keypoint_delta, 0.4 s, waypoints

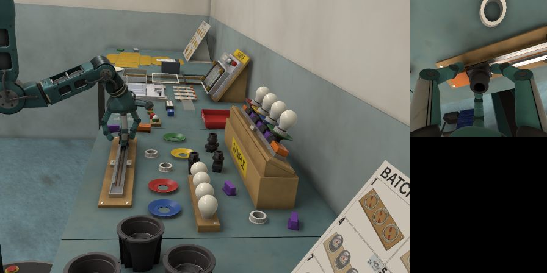R -237 480 1246, 1 100 0, -66 0 -75, 58, tips 0 -40 153, 30 17 152, -32 19 152. Base. Camera 1318, 2 34 94, 100 -7 0

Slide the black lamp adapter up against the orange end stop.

R500456493496500497504500503t500501499i502502500m507497500 B500500500
